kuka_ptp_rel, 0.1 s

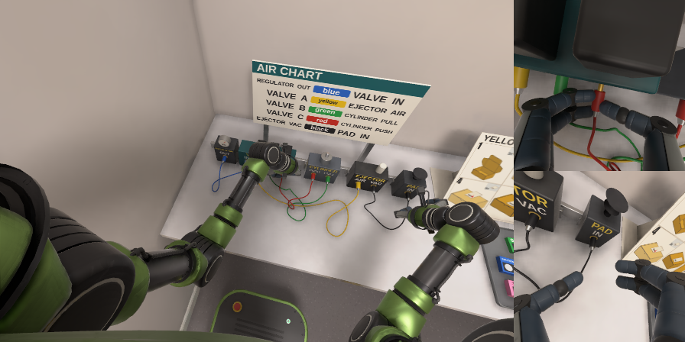R joints 31 2 110 29 -100 34, 541 -420 115, 65 -28 -70, 19 -84 51, 40, tips 0 -29 129, 12 28 131, -12 28 130. L joints -15 13 87 33 -70 102, 606 34 40, 31 3 -95, 12 -99 0, 5, tips 0 9 126, 12 -13 132, -12 -14 131. Torso joints 697. Base. Camera 100 15 839, 52 13 -84, 24 -97 0

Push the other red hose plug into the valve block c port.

R: GRIP(39.9)
L: PTP_REL {A1 0.07, A2 0.37, A3 -0.44, A4 0.05, A5 0.01, A6 -0.10}
L: GRIP(0.0)
